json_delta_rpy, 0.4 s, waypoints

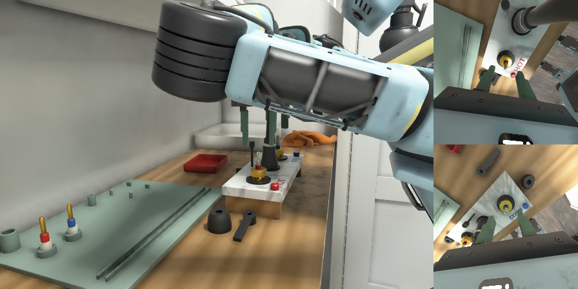R 399 -102 157, 0 -1 -100, -45 -89 1, 46. L 388 100 157, 1 1 -100, -97 -24 -1, 46. Base. Camera 179 714 287, 44 -87 -21, -89 -44 -3

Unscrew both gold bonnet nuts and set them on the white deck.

{"right": {"position": {"x": -0.9, "y": -1.4, "z": -65.5}, "rotation": {"roll": 0.0, "pitch": 0.0, "yaw": 0.1}}, "left": {"position": {"x": -0.1, "y": -0.4, "z": -66.3}, "rotation": {"roll": 0.0, "pitch": 0.0, "yaw": 0.1}}, "base": {"forward": 0.0, "left": 0.1, "turn_left": 0.0}}
